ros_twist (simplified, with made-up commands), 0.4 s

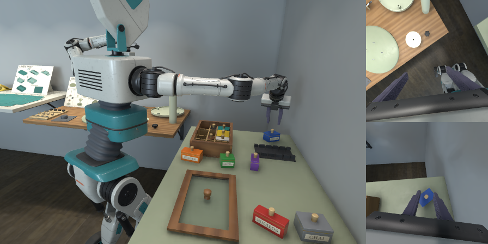R 651 -516 112, 49 11 -86, 21 -98 0, 42. L 359 320 276, 0 0 -100, 0 -100 0, 128. Camera -531 -839 480, 74 59 -32, 62 -78 2

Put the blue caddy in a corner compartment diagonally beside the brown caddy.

right_twist: {linear: {x: 0.001, y: -0.002, z: -0.102}, angular: {x: 0.00, y: 0.00, z: 0.00}}
right_gripper: {position: 0.042}
left_twist: {linear: {x: 0.000, y: 0.000, z: 0.000}, angular: {x: 0.00, y: 0.00, z: 0.00}}
left_gripper: {position: 0.128}
